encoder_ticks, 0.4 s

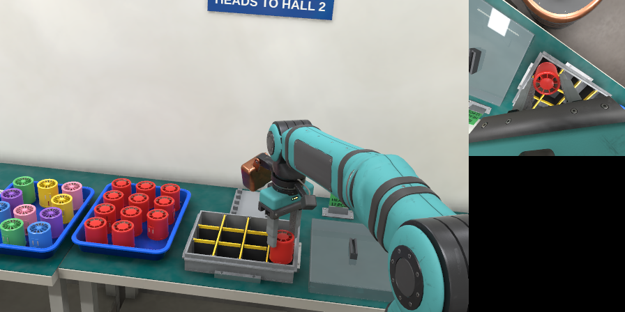R joints -2 -18 123 0 75 -24, 464 18 98, 0 0 -100, -45 90 0, 49. Camera -534 341 806, 87 -18 -45, -18 -98 4
2020,1845,3446,2049,2899,1775,49

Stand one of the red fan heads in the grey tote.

2019,1854,3483,2049,2852,1776,43
